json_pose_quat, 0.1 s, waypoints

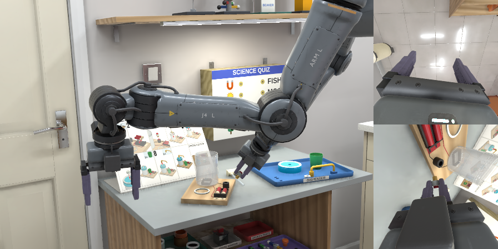R 440 -309 77, 57 -27 -78, 81 4 58, 19. L 526 394 229, 11 -12 -99, -78 -63 -1, 94. Base. Camera -10 1195 570, 39 -90 -20, -92 -39 -4
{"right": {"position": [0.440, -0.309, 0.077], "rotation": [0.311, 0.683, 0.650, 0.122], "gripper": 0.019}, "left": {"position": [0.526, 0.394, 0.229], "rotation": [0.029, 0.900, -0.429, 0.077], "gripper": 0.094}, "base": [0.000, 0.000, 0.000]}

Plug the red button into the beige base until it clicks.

{"right": {"position": [0.453, -0.301, 0.080], "rotation": [0.360, 0.576, 0.732, 0.058], "gripper": 0.000}, "left": {"position": [0.526, 0.394, 0.228]}, "base": [0.000, 0.000, -0.001]}
